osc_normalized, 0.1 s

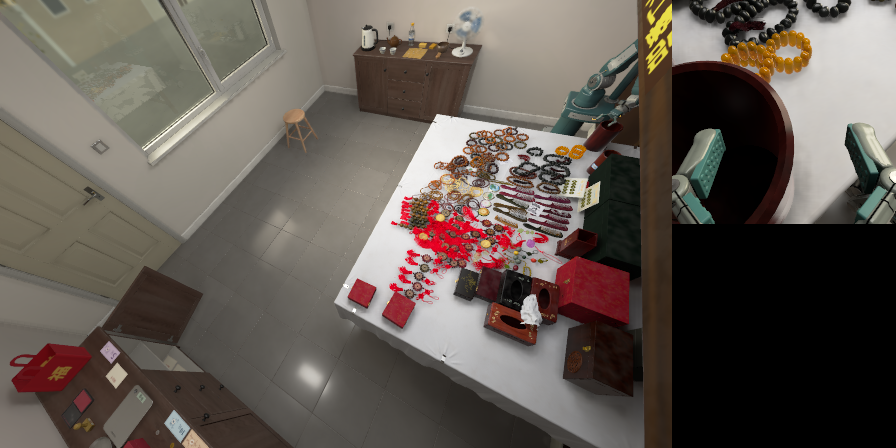R 414 74 944, 71 -53 -47, -60 -80 0, 70. Base. Camera 2499 -519 2230, -39 -40 -83, -52 84 -16

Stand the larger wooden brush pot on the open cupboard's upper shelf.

[0.000, 0.000, 0.000, -0.002, 0.002, 0.007, 0.15, 0.000, 0.000, 0.000]
